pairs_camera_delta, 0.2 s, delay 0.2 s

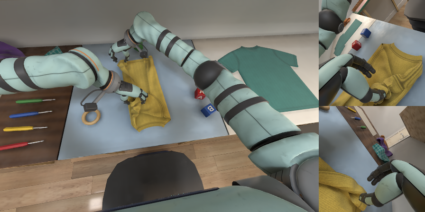R -188 -223 516, -25 28 93, -97 1 -26, 30, tips 13 18 105, 17 60 105, 3 61 105. L -93 -15 412, -6 40 92, -99 11 -12, 40, tips 13 -13 104, 17 -66 105, 3 -65 105. Base. Head -9 49. Camera 438, 5 -41 -91

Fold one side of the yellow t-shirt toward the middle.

R: position x=-1 y=-1 z=+0 rotation rx=+0.4 ry=+0.4 rz=-0.1 grip=-1 thumb thumb_x=+0 thumb_y=+0 thumb_z=+0 index index_x=+0 index_y=+0 index_z=+0 middle middle_x=+0 middle_y=+0 middle_z=+0 | L: position x=-1 y=+1 z=-1 rotation rx=-0.3 ry=+0.7 rz=-0.4 grip=+1 thumb thumb_x=+0 thumb_y=+1 thumb_z=+0 index index_x=+1 index_y=-1 index_z=+0 middle middle_x=+0 middle_y=+0 middle_z=+0 | base forward=+0 left=+0 turn_left=+0.0
